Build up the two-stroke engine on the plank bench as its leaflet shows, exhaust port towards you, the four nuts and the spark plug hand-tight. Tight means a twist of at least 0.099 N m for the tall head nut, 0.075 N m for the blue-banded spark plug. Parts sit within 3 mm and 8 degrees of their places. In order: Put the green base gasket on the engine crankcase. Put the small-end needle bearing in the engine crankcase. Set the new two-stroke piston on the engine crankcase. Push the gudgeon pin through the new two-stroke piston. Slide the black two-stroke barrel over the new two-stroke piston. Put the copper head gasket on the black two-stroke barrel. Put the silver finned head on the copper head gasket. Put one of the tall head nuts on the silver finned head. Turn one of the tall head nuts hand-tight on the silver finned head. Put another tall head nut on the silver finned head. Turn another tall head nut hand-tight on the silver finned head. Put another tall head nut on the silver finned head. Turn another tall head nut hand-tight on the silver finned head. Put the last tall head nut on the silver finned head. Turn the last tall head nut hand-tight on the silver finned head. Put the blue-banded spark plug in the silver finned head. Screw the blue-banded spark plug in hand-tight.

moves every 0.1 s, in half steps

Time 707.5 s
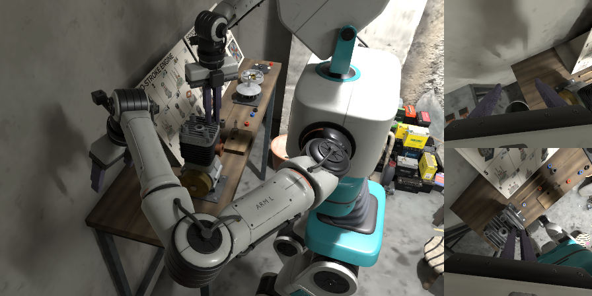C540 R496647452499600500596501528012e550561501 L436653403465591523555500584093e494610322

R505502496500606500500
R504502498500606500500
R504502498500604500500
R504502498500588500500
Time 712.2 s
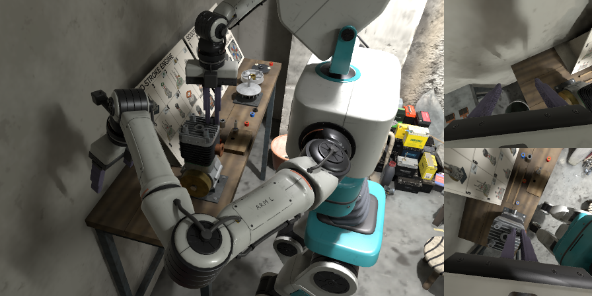C540 R496647451500600500600500493017e552558498 L436653403465591523555500584093e494610322

hold
hold
hold
hold
R500492500
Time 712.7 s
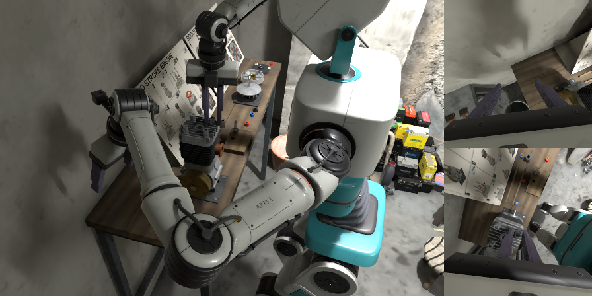C540 R497647451500600500600500492023e552558498 L436653403465591523555500584093e494610322

R502484501500498500511
R500476507500490507500e521486504
R501474517502480515500
R504482531504464524500
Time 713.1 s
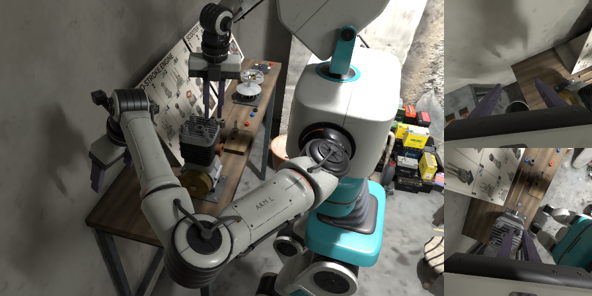C540 R497643453494600500600506500029e557555499 L436653403465591523555500584093e494610322

R505492541505450529500
R506504551510438530500
R510516556514432530500e542512588
R513524555519430526500e533526591
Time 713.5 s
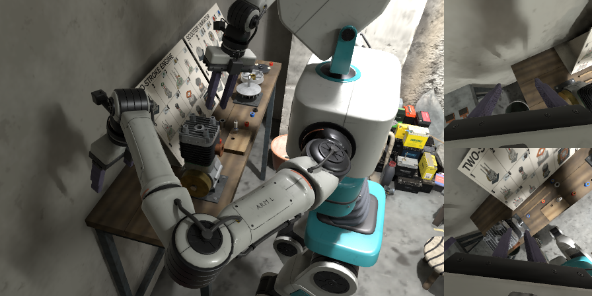C540 R499643464471596499586526544034e568554515 L436653403465591523555500584093e494610322

R514528556523428519500e531528578
R516530557526428514500e529530567
R516534557529428511500e526534564
R516538557530428505500e522538559
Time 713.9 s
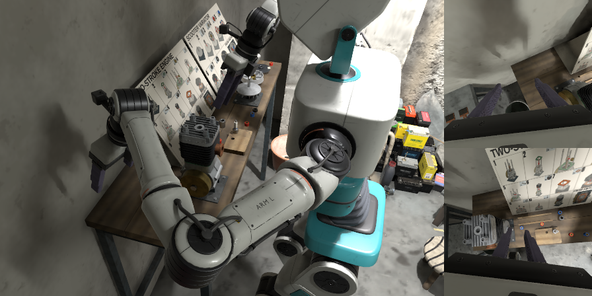C540 R502650476460592497545522587034e575561531 L436653403465591523555500584093e494610322

R517540556531428503500e520540555
R518542554532428501500e520540550
R518544554533428500500e519540545
R518546551533426497500
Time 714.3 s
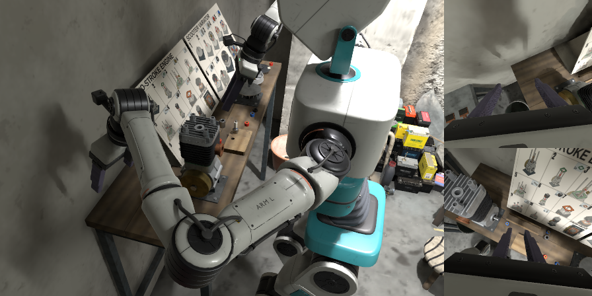C540 R506660488460592497491499600034e579571543 L436653403465591523555500584093e494611322

R519546549530426493500e511558550
R519548549528428489500e507560545
R520548548527428484500e498562537
R522548544524428477500
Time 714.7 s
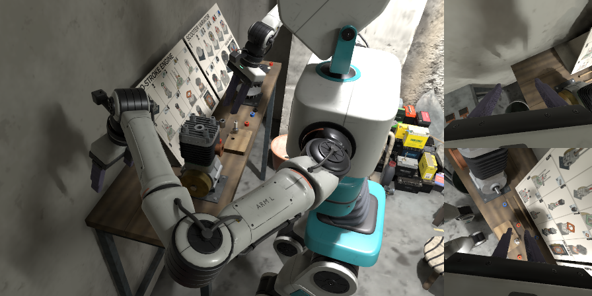C540 R510670499470595497439483577034e581584552 L436653403465591523555500584093e494610322

R523548543520430472500
R522548537515438469500
R519546531509448470500
R514540523507462478500
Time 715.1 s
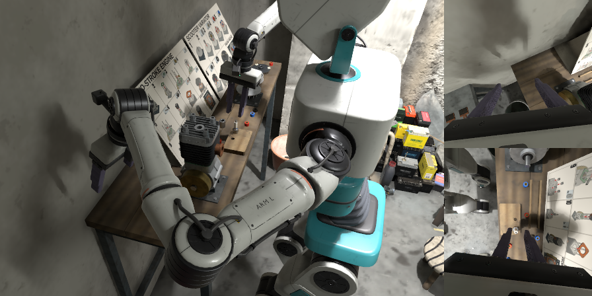C540 R515681507493600498408494539034e575590554 L436653403465591523555500584093e494610322

R510534514505476484500
R506524506
R501514503501498498500
hold
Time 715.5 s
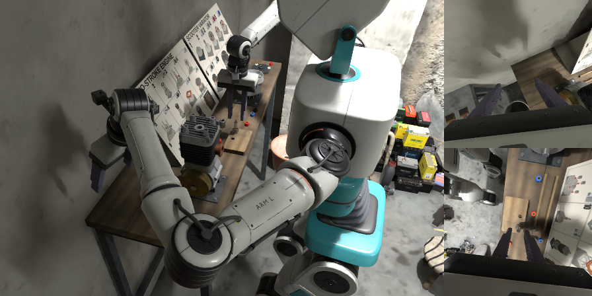C540 R516686509500600500404500529034e571592553 L436653403465591523555500584093e494610322

hold
R498500499
hold
hold
hold
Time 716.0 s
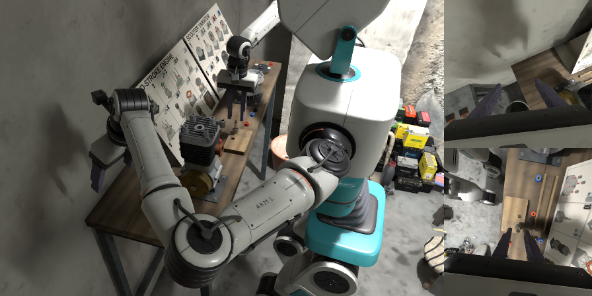C540 R516687509500600500404500529034e571592553 L436653403465591523555500584093e494610322

R500510500500494500500
R500520500500488500500
R499536502500482500500
R499546502500480500500e489538510
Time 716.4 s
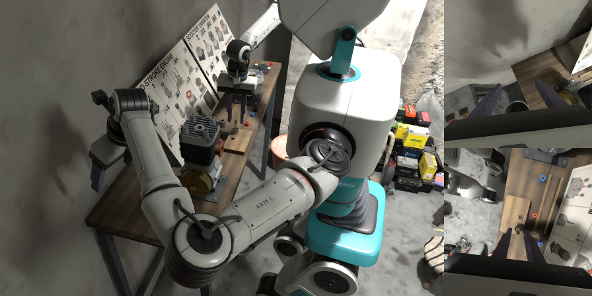C540 R516691509500600500402500521034e570595553 L436653403465591523555500584093e494610322

R500548500498486499500e489546510
R499544502e491536506
R499532502
R500520500
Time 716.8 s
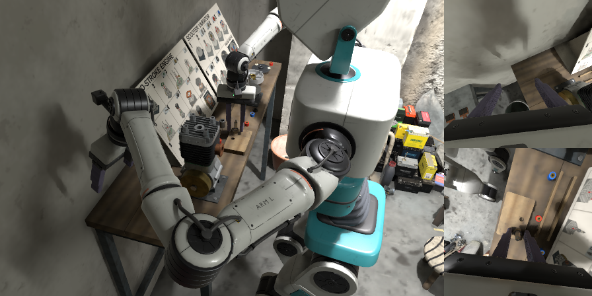C540 R516700510501600499401501514034e567602555 L436653403465591523555500584093e494610322

R500510500
hold
hold
R501500498500500500466
hold
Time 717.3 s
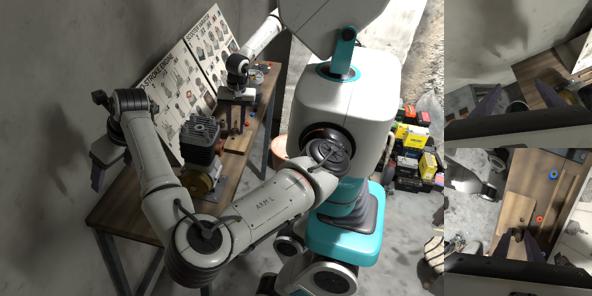C540 R516702510500600500401501515034e567603555 L436653403465591523555500584093e494610322

hold
hold
hold
hold
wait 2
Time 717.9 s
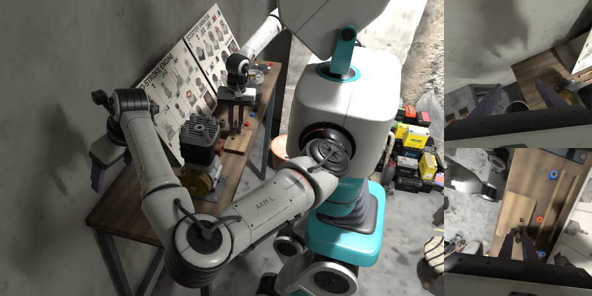C540 R516702510500600500401500515019e567603555 L436653403465591523555500584093e494610322

R500490500
R498478499501498503500
R494460494502492508500
R490444486500484514500
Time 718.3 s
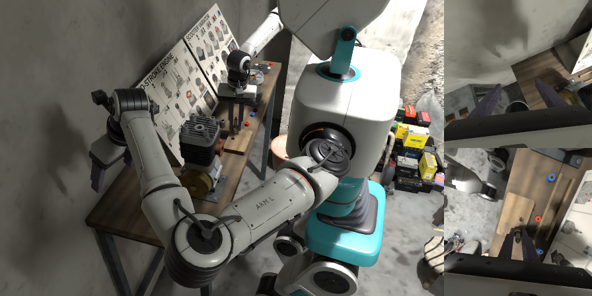C540 R515697509497600500401497512019e569601555 L436653403465591523555500584093e494610322

R481428474502470527500
R472420461504456535500
R466414448510444537500e521466497
R464410437515436533500e502456485
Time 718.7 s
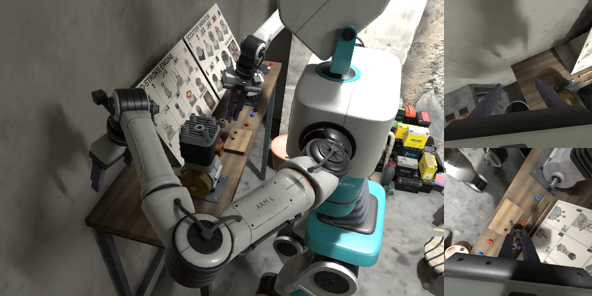C540 R510680501473596499406474480019e576595556 L436653403465591523555500584093e494610322

R462410432519432526500e484452473
R463412427522432518500e470450465
R464412426524432510500e459448456
R465414424527432505500e452450449
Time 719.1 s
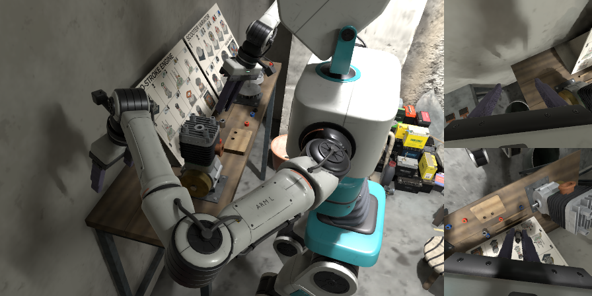C540 R502660485460592497434469432019e570583548 L436653403465591523555500584093e494610323

R465420419528432501500e444454439
R465426417527432495500e439460431
R464432414525432487500
R465440412524432480500
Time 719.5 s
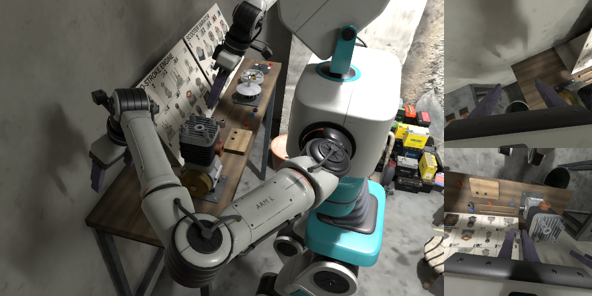C540 R494643467466594497477489403019e556575533 L436653403465591523555500584093e494610323

R470454415521434471500
R474468420515440465500
R481488436508452468500
R487508457506466475500
